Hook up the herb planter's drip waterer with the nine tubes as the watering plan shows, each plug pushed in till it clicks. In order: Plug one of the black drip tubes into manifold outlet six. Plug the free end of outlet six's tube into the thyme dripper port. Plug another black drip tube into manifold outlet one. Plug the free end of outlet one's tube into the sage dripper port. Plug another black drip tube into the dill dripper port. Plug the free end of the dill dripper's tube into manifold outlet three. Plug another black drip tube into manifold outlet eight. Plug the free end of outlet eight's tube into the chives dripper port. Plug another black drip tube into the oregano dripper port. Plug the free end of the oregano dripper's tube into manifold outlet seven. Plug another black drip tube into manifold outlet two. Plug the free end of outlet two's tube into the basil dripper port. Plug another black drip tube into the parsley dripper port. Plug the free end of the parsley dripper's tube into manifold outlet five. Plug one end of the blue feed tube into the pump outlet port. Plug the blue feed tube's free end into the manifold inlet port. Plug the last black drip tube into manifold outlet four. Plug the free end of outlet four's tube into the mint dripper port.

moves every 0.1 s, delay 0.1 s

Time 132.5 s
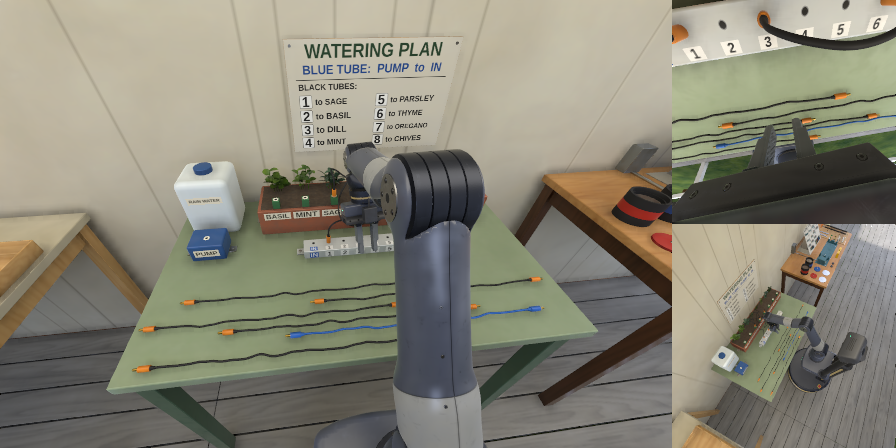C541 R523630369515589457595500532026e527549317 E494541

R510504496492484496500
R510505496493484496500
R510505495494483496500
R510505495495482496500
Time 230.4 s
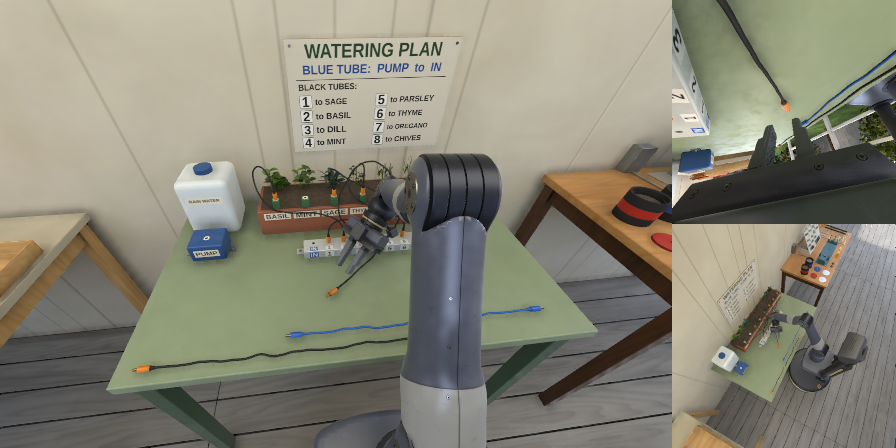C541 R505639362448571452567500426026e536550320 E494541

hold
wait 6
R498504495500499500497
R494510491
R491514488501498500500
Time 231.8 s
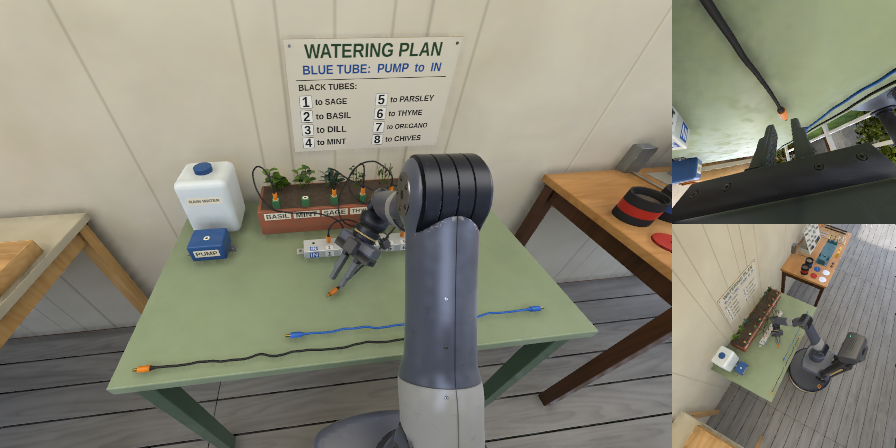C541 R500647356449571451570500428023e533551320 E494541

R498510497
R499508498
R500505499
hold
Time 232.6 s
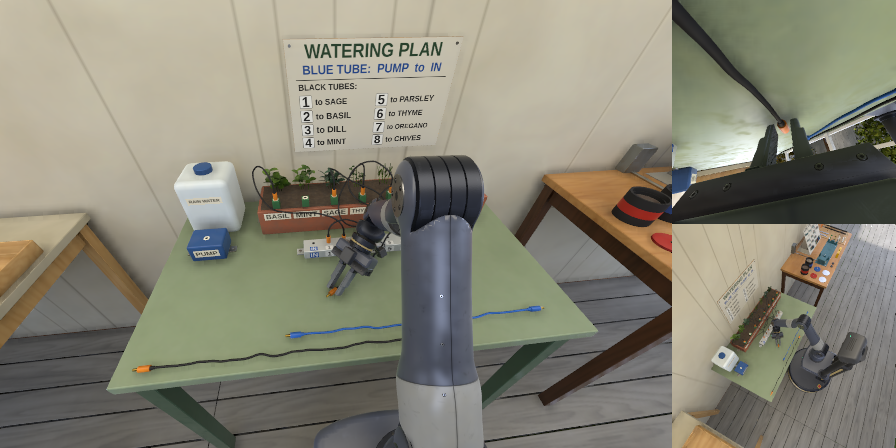C541 R499652354450571451570500428013e533552322 E494541

hold
hold
hold
R504493502
R508485504501499499500
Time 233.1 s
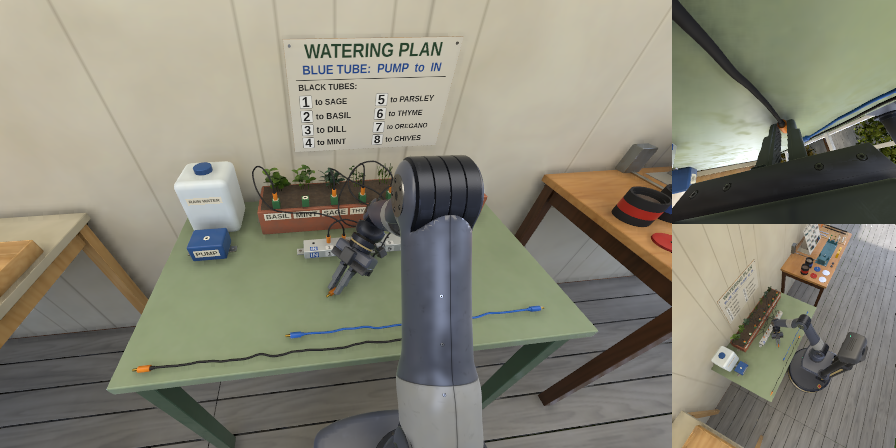C541 R500651355450571451570500428012e533552321 E494541

R512480507506498495500
R514479510510497491500
R516480511512497488500
R518484512513496487500
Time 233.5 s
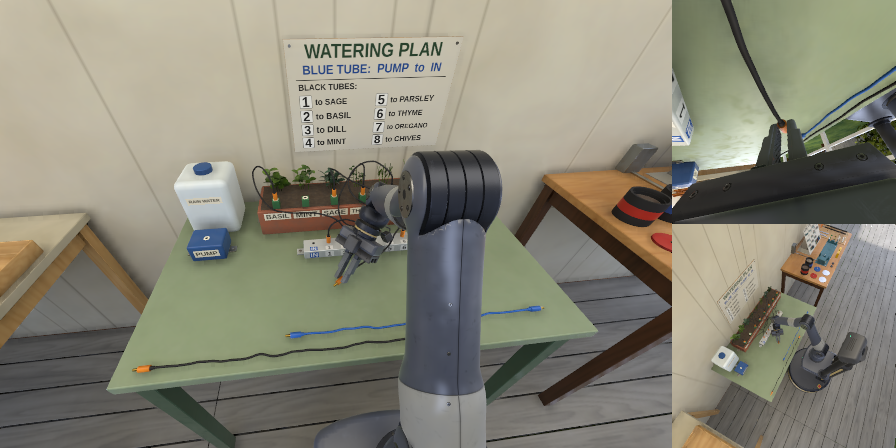C541 R505642359460582459572500431012e533546314 E494541

R519487512514496487500
R520489513514496488500
R520491513514496488500
R520493513514496488500
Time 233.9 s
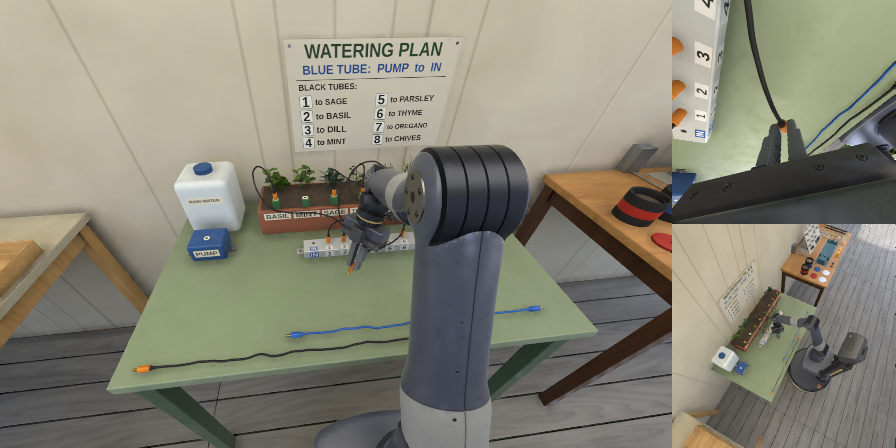C541 R514637365479595476577501436012e533541305 E494541

R520494513515496488500
R520494513515496488500
R519495512515496489500
R519495512515496489500
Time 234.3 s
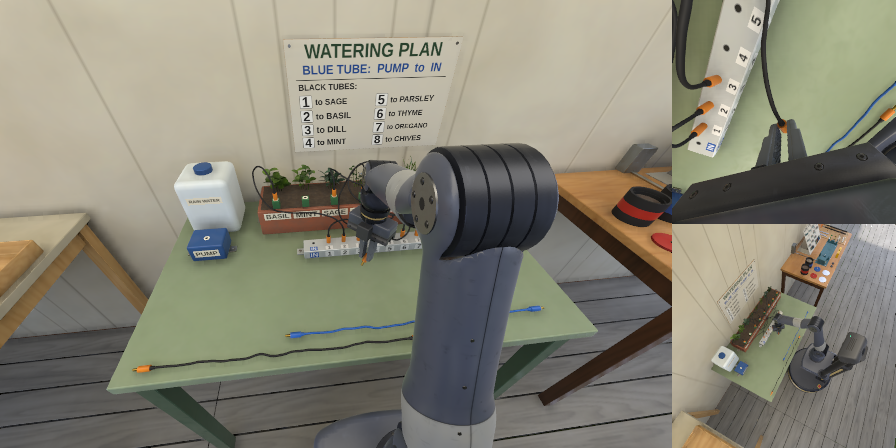C541 R522635371497600497580501441012e533537298 E494541

R520495512515496489500
R519496512515497490500
R518497513516497490500
R518497513516496489500
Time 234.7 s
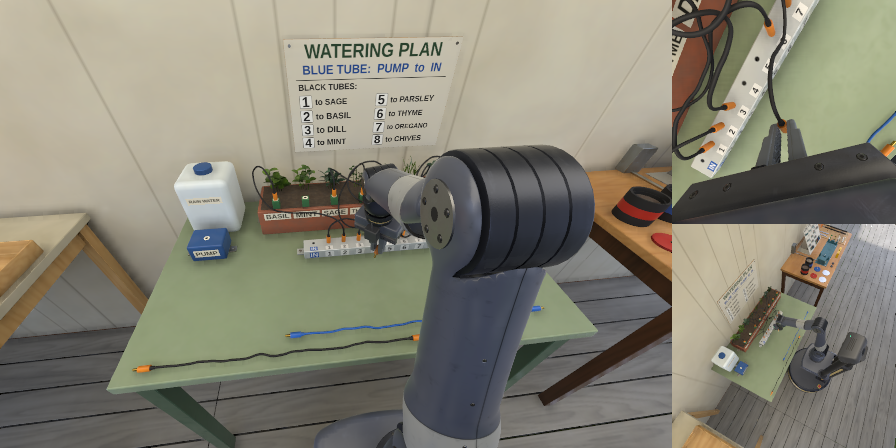C541 R531634377512597520584501445012e533535292 E494541

R517498515516496489500
R516499516516496490500
R514500517516496491500
R511501518516497491500
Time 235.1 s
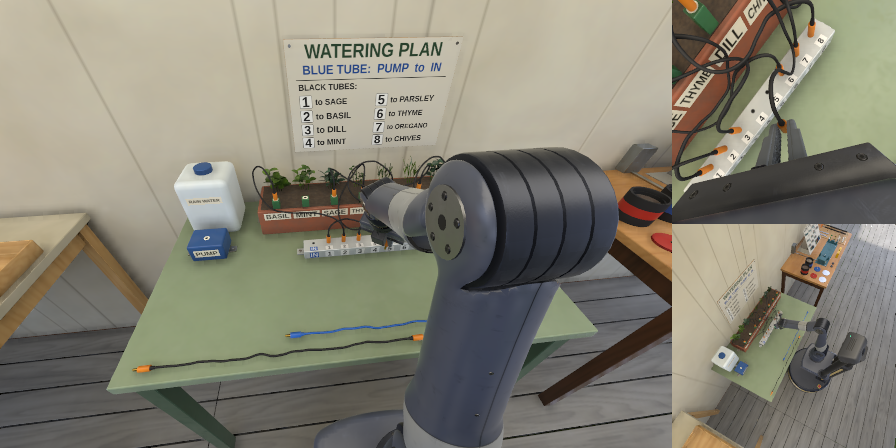C541 R537633384524587544587501451012e533534289 E494541

R508504519516497491500
R505505520516496492500
R504506521513497493500
R503506522509498495500
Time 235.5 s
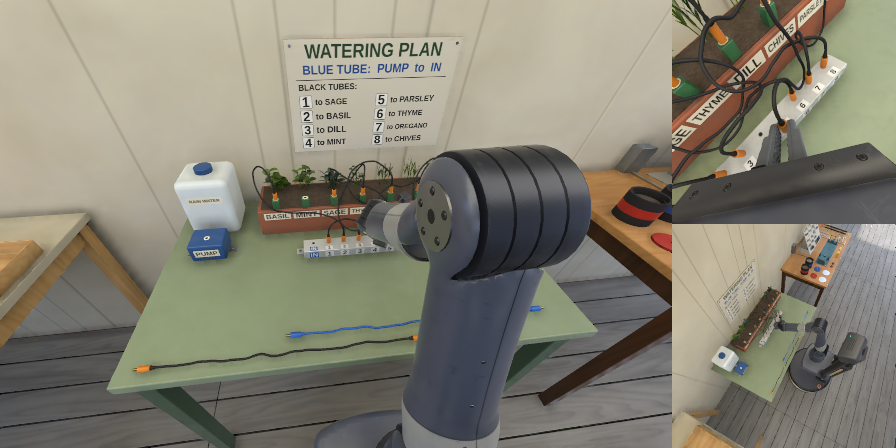C541 R540636393531571563589500455012e531536295 E494541

R503505519505499498500
R503504514
R502503508
R502501504
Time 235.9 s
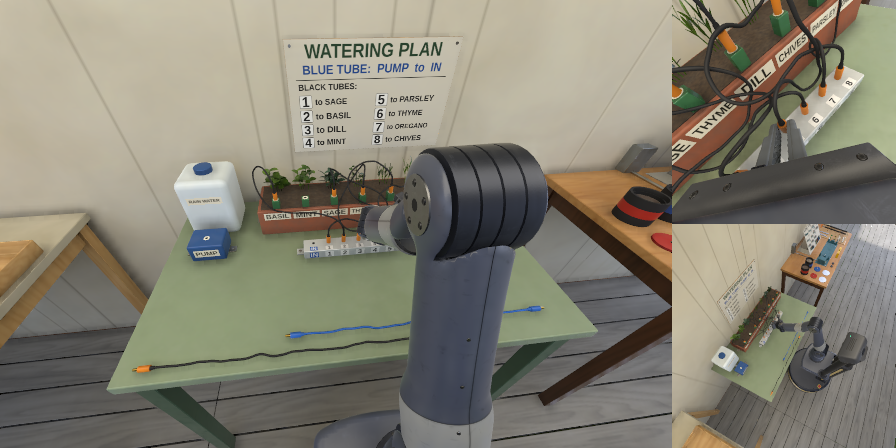C541 R540638399532568566590501456012e531539301 E494541

hold
R501499500
hold
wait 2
R500503499501500499500
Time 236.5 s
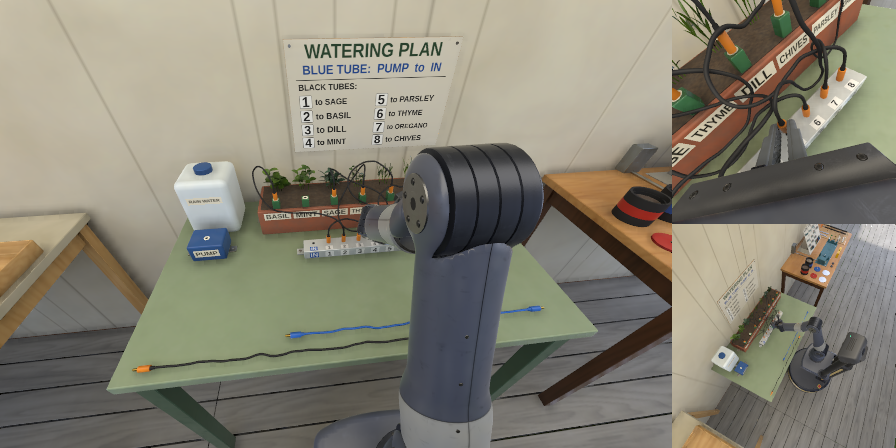C541 R541638400532568566590501456012e531539301 E494541

R500506499
R500506500501500499500
R500505500
R500505499500500499500
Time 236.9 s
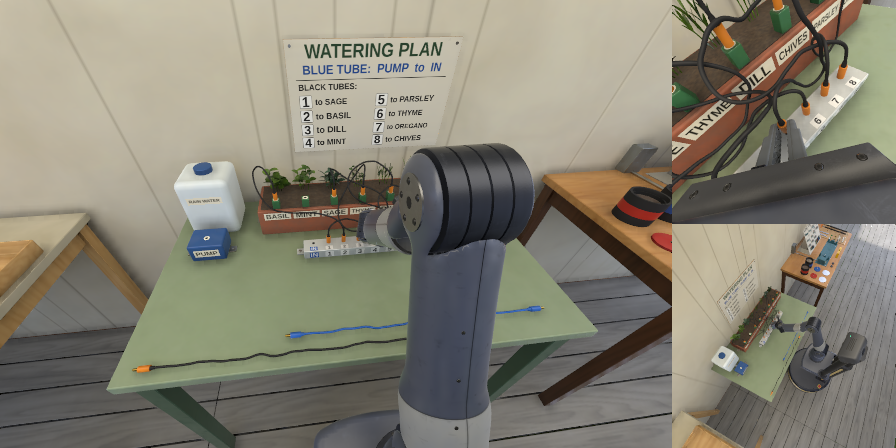C541 R541641400533567567590500456012e530540303 E494541

R500505499
hold
hold
hold
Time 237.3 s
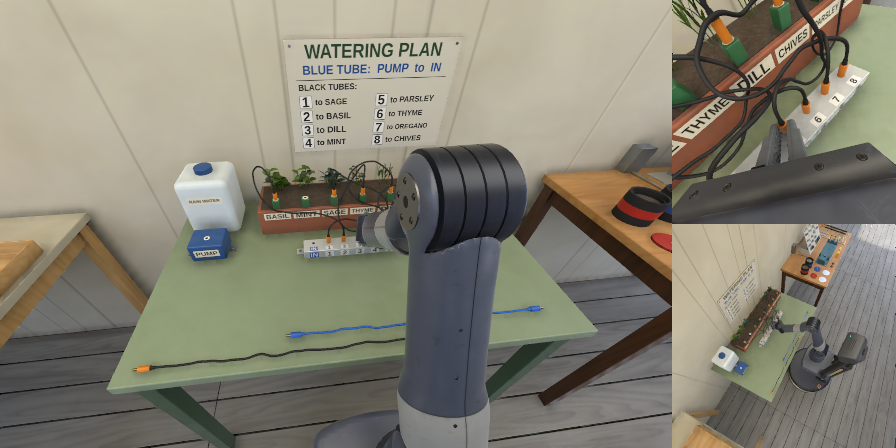C541 R540641400533566567590499456012e530540304 E494541

R500506499
R500509499
R500510499
R500512499
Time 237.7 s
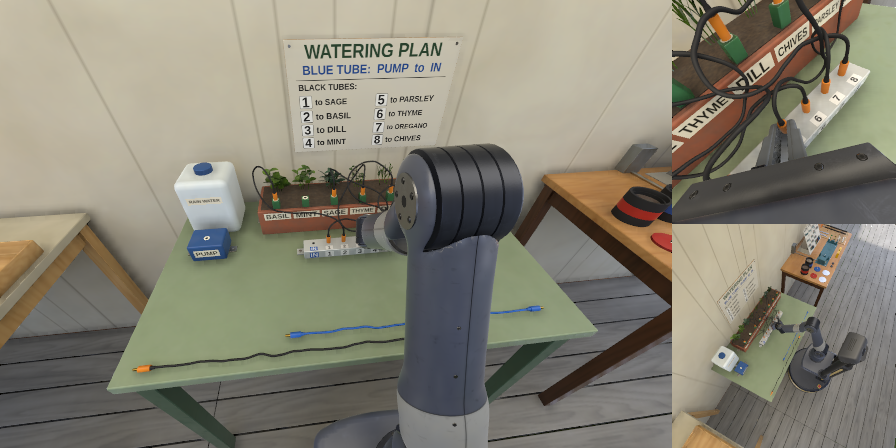C541 R540643400534565568590499456012e530541305 E494541

R500512499
hold
R501506499
R501503499
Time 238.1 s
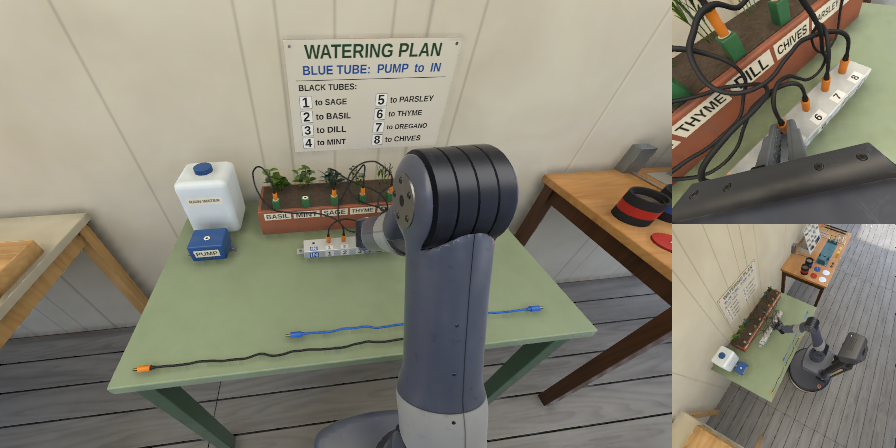C541 R540644400534565568590499456012e530541306 E494541

R501502500
hold
hold
R500501499
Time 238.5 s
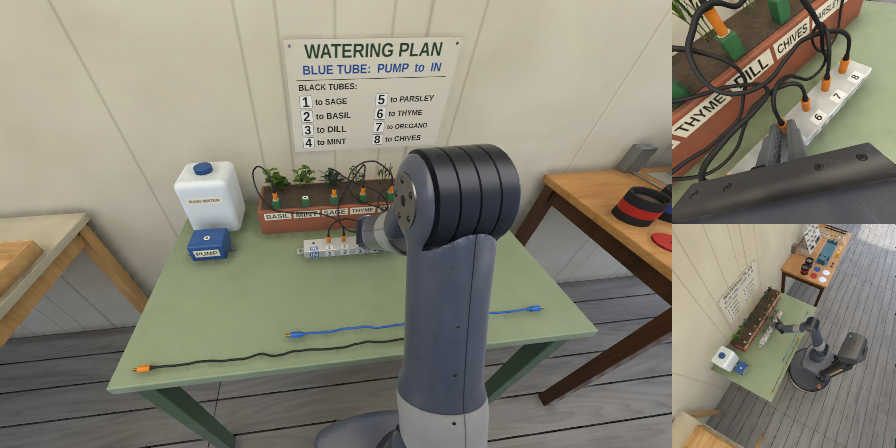C541 R540644400533566567590499456012e530541306 E494541

R500501499500500501513
hold
hold
R501499500499500500500
R500498499
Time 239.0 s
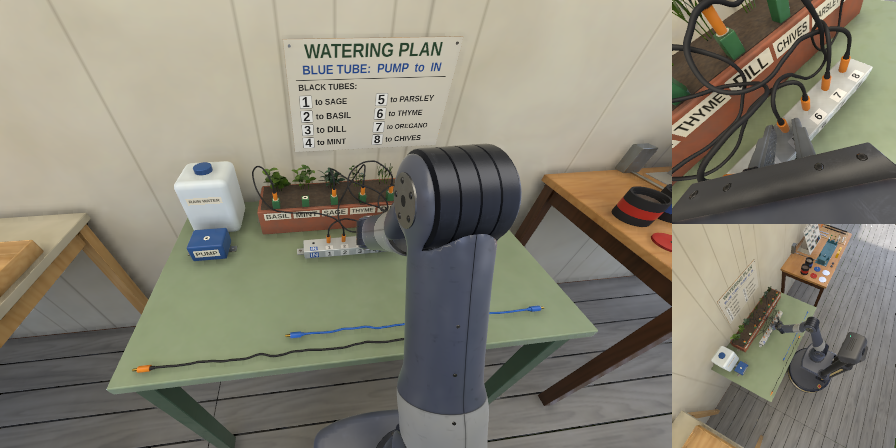C541 R540644400533566567590500456025e530541305 E494541

R498494494
R495489488
R492482481
R490478477499501501500
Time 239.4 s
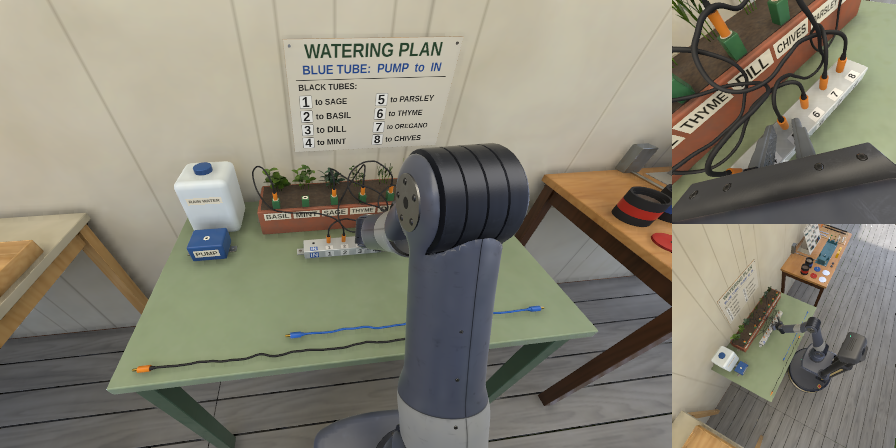C541 R539640396533567567590499456025e530538299 E494541

R491478476494505503500
R492481476489508506500
R493485475486509508500
R493489474486510509500
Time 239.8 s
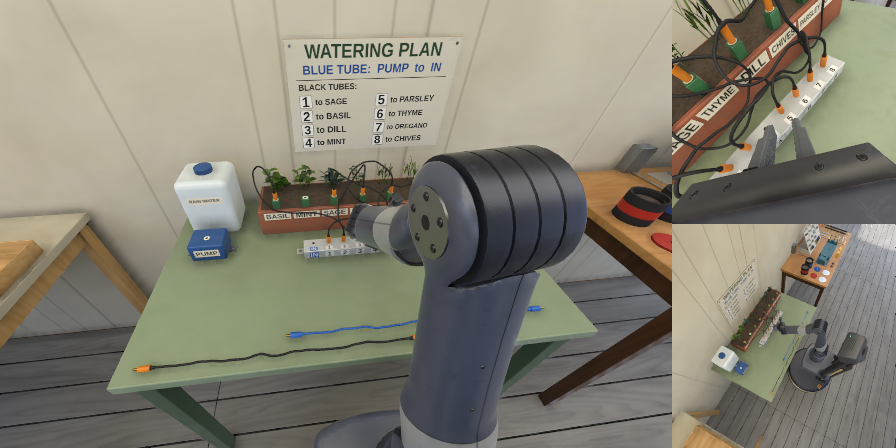C541 R535631386534575556586500449025e531534288 E494541

R492495475487510510500
R490500475487510510500
R488503476487510510500
R485504477487510511500
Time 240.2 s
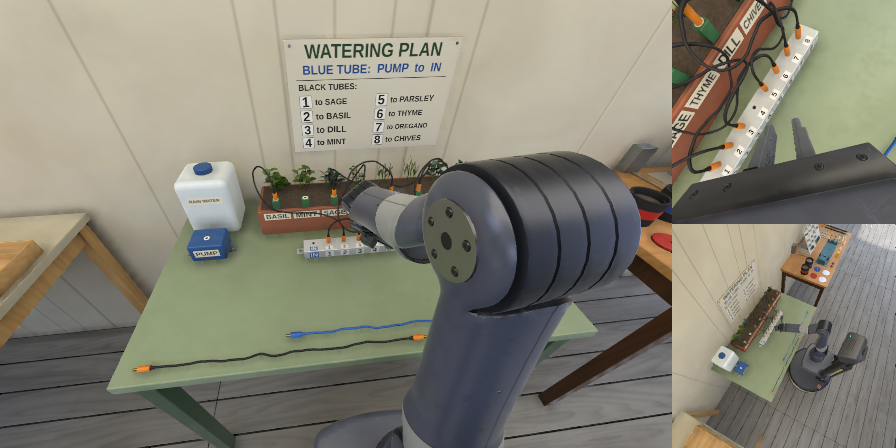C541 R531630375529589535577500437025e531533284 E494541

R484503479488509511500
R483504479489510511500
R483504480489510512500
R482505480489510512500
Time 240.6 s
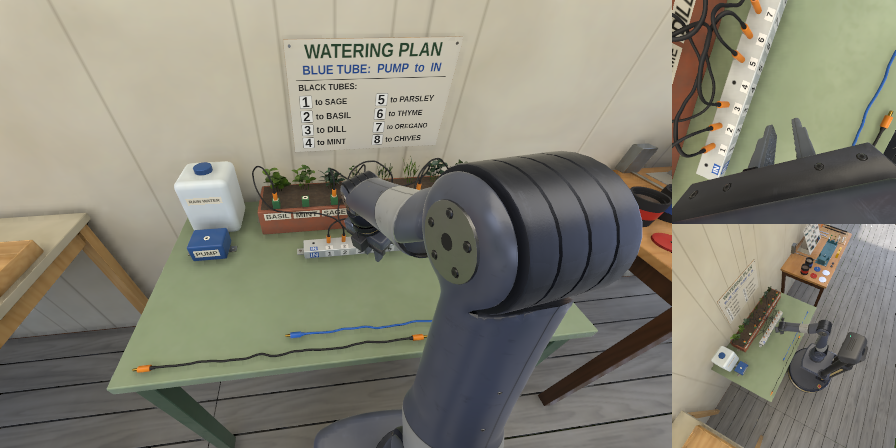C541 R523631365517597516567500426025e531533285 E494541

R482505480490510513500
R482504480491510513500
R483504480491510513500
R483505480491510514500
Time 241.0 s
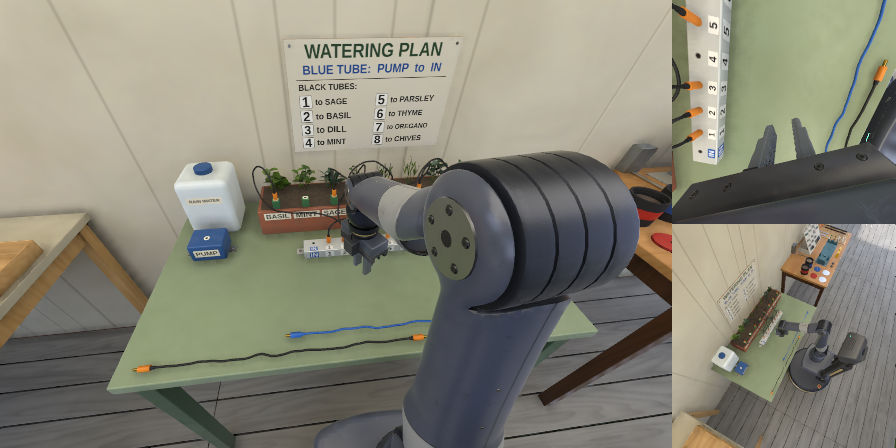C541 R515634357499600500555500417025e532533285 E494541

R483505481492509514500
R483504481493509514500
R483505480493510514500
R483505481494510514500
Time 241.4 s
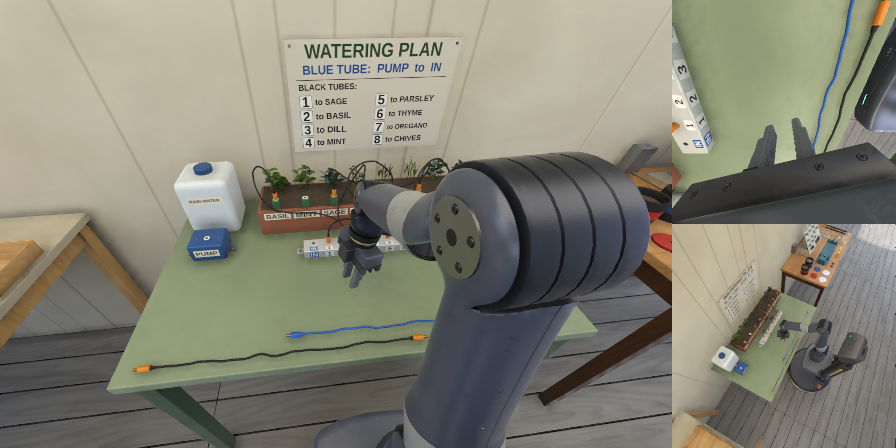C541 R507636348477597490542500409025e533533284 E494541

R483506481494510515500
R484506481495509515500
R484506481496510515500
R483506481496510516500
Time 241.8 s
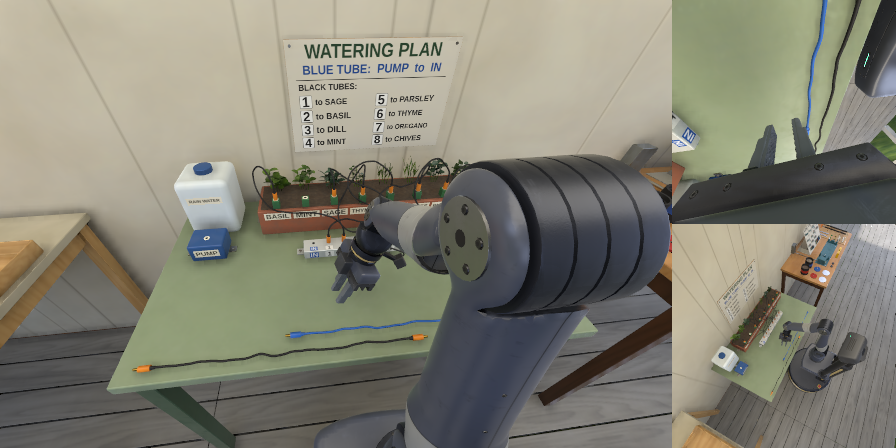C541 R500639340455588487528500404025e534533283 E494541

R484506482497509516500
R484507481497509515500
R486506483498508512500
R489505486499506508500
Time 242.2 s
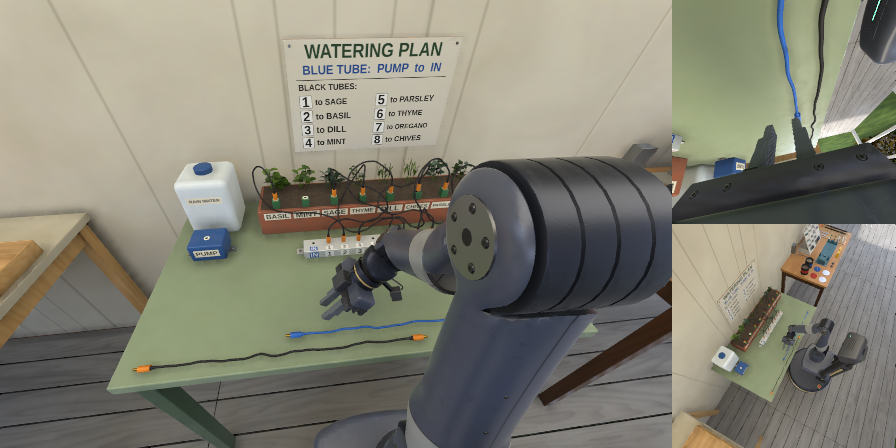C541 R492642331434575491514500401025e535533283 E494541

R492504489499503504500
R494502492500500502500
R497501496
hold
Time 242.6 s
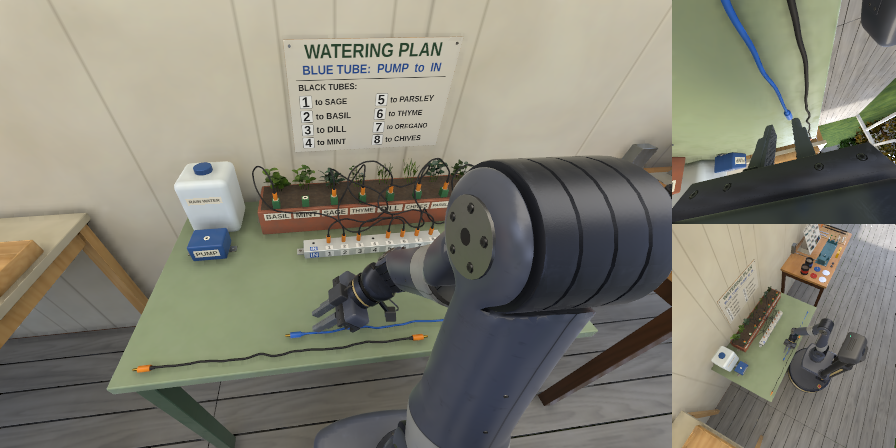C541 R489643327430571493510501401025e535533283 E494541

hold
hold
hold
R495502499500500500497
R489505497
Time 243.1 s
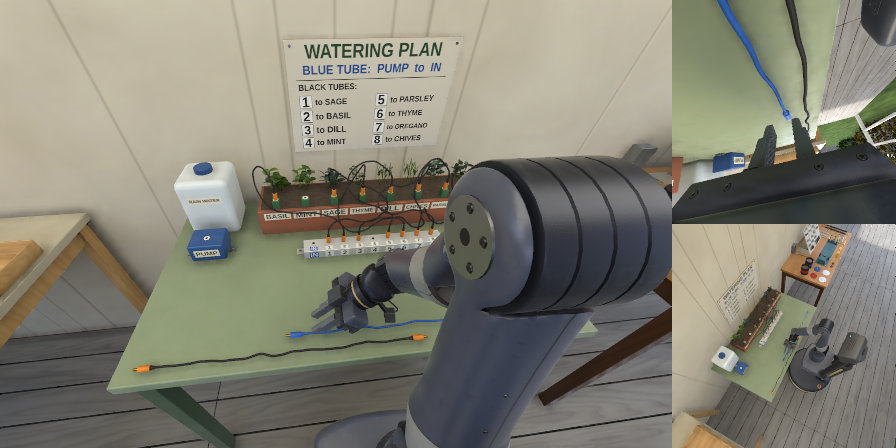C541 R488644327430571493511501401025e534533284 E494541

R483507496499499500500
R482508496
R484508497500499500500
R487508497
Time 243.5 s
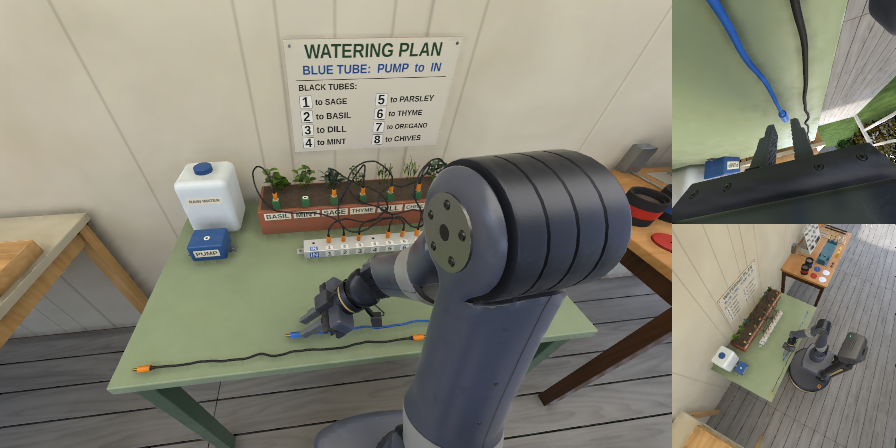C541 R480647325430571491512500401022e531534287 E494541

R492509498
R497509499
R499507500
R500505500
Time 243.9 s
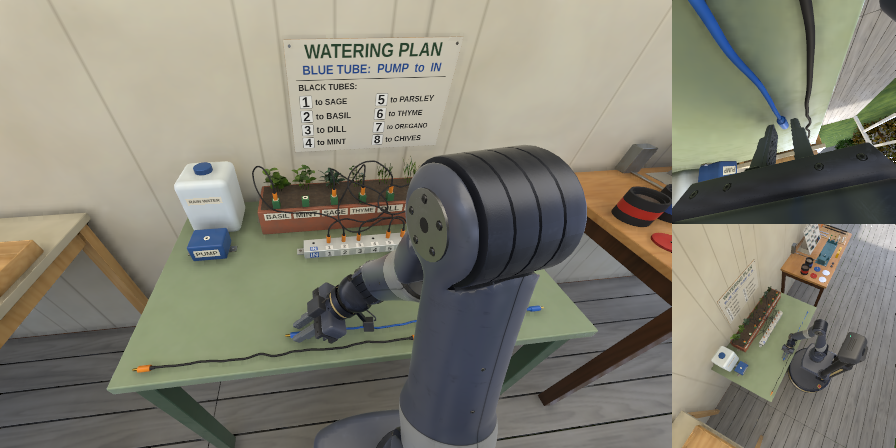C541 R478651325430571491512500401022e529535292 E494541

hold
hold
R500499500500500500478
hold
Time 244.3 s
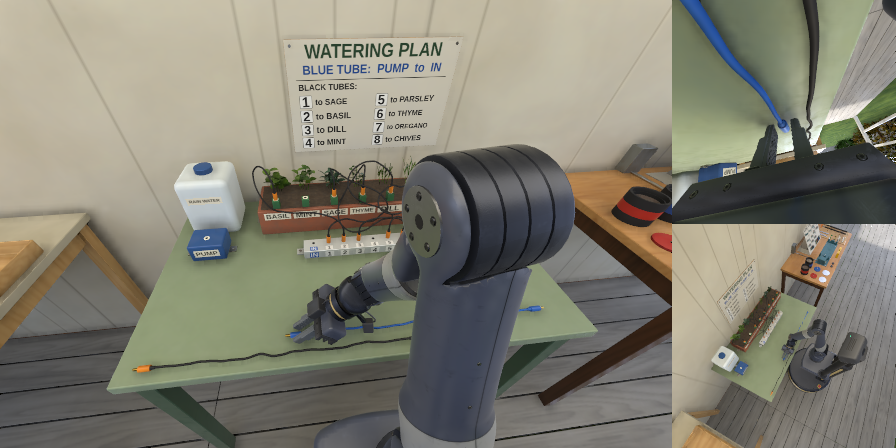C541 R478652325430571491512500401021e529535292 E494541

hold
R501500499
hold
hold
hold
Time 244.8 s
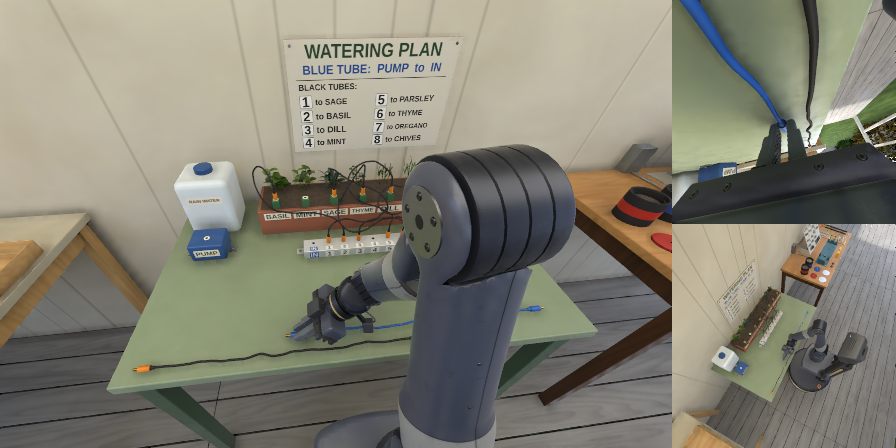C541 R478652325430571491512500401012e529535292 E494541

R497493503
R492486506500499499500
R488481509501495495500
R484478512502491490500
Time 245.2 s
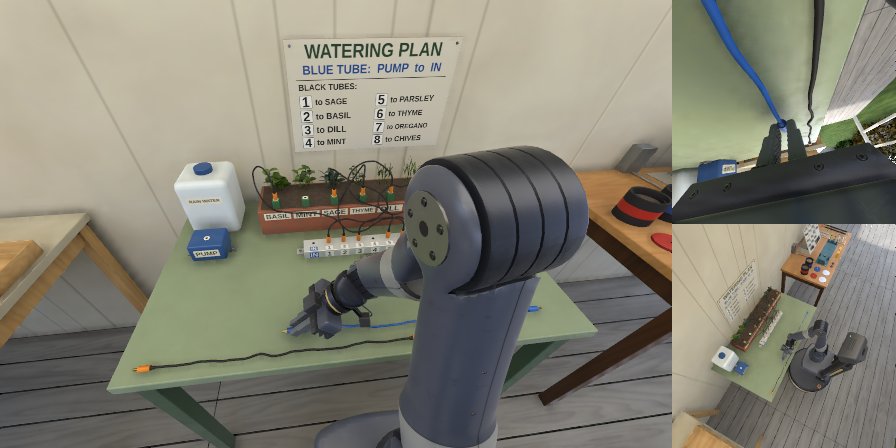C541 R474647328433573489516500401012e528534288 E494541

R482478515503489487500
R480480517504488487500
R478484517504488487500
R476486517505488487500
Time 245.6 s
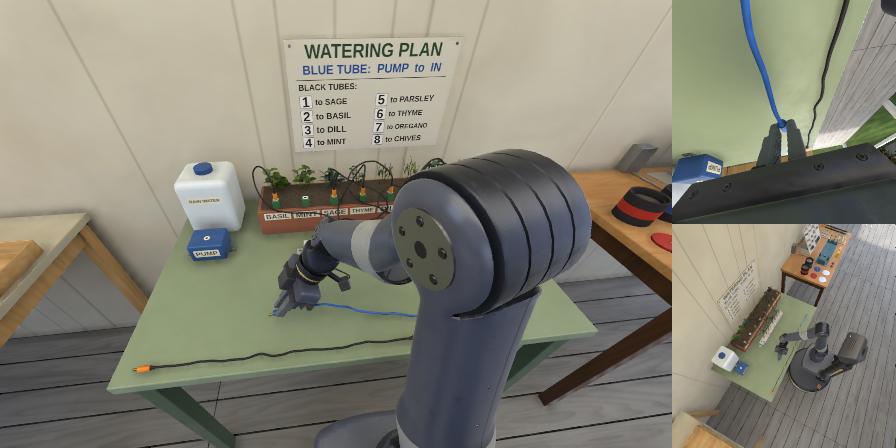C541 R465638335452586483533500406012e524534286 E494541

R475488518506487487500
R475490518506487488500
R475492518506488488500
R475492518507488488500
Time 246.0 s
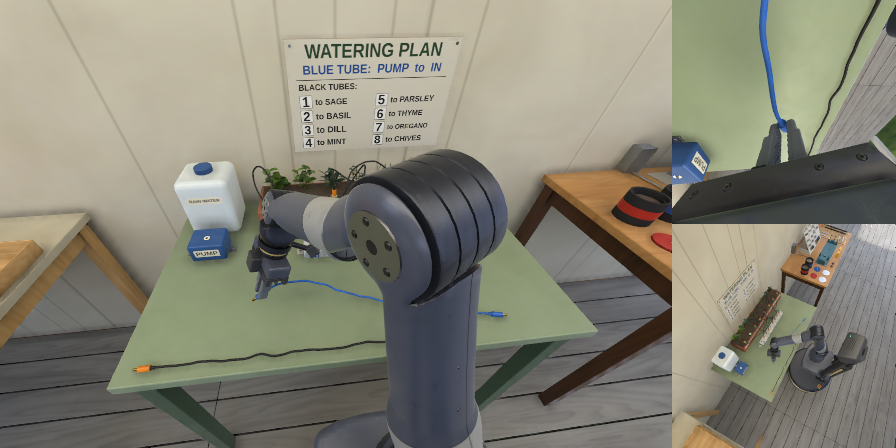C541 R454634342473595484550500414012e515538292 E494541

R474493517508488488500
R474493517509488489500
R474494517509488490500
R474494517509488490500
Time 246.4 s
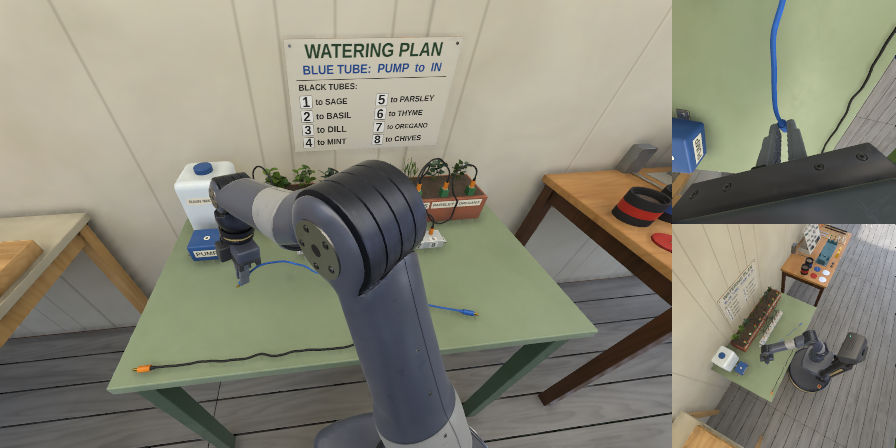C541 R442631350492599493565500424012e503544297 E494541

R474494516510487490500
R475494515511487490500
R475494515511488491500
R475494515511488492500
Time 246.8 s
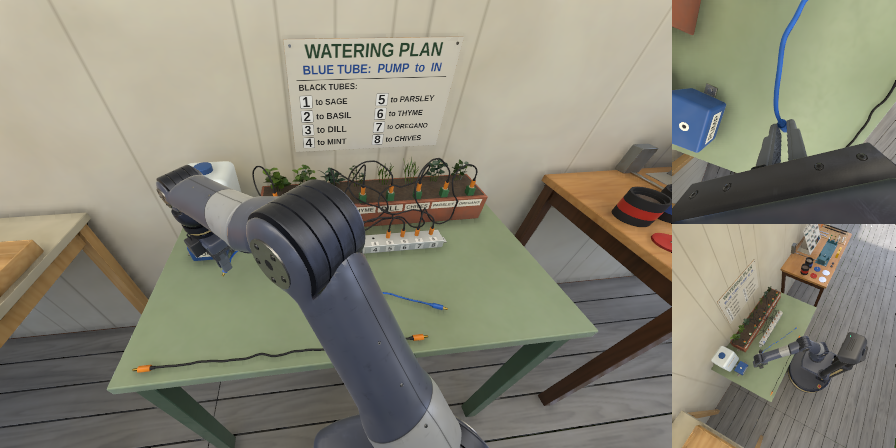C541 R431628357507599509579500438012e491552300 E494541

R475494515512488493500
R475494515513488493500
R476495515513488493500
R476496515513488494500
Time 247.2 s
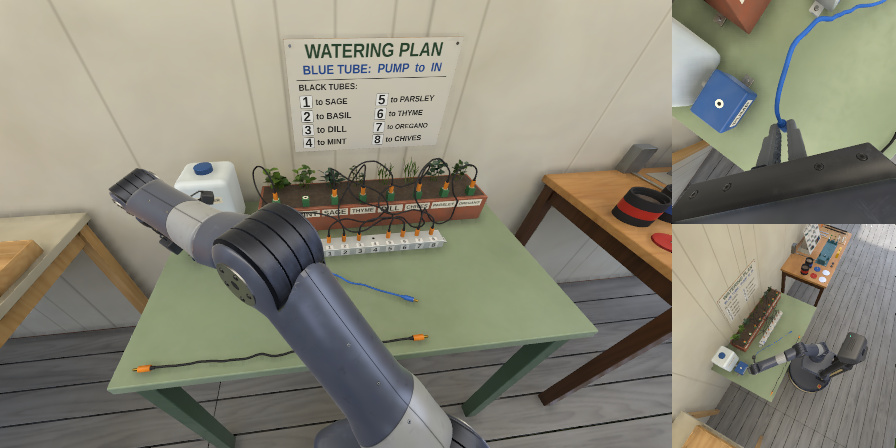C541 R419626364515595529589500454012e481560301 E494541

R477496517513488494500
R480497518513488495500
R482498520514487496500
R486499522514487497500
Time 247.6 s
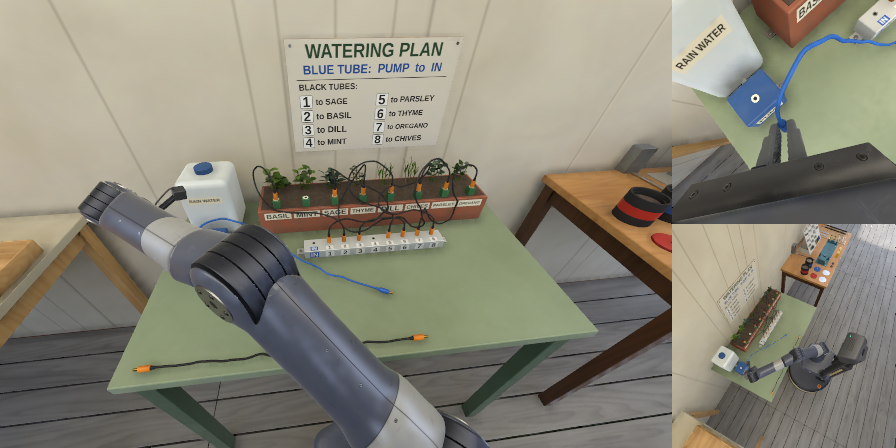C541 R410625372515585550596500471012e474567300 E494541

R492502523514488497500
R496504524514488498500
R499505525511490499500
R501505524508493499500
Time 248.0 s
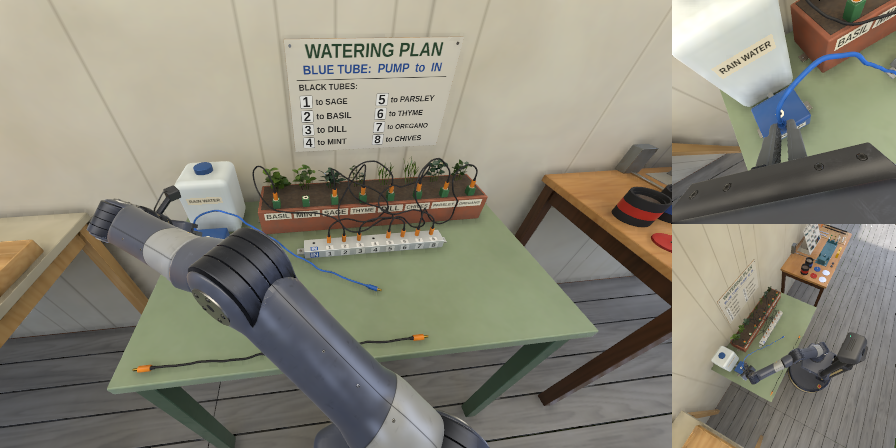C541 R407627383507574567599501488012e474567301 E494541

R501505520
R501504514
R501502509
R501501505
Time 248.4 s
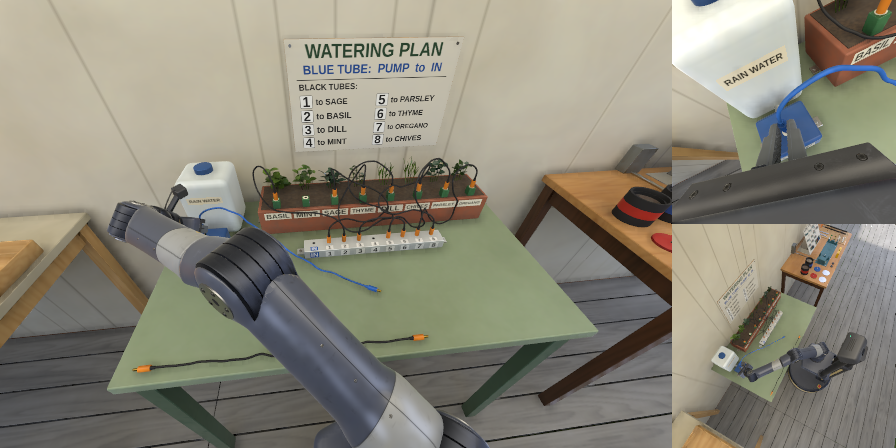C541 R407629390506571570600500491012e473571304 E494541

hold
hold
hold
hold
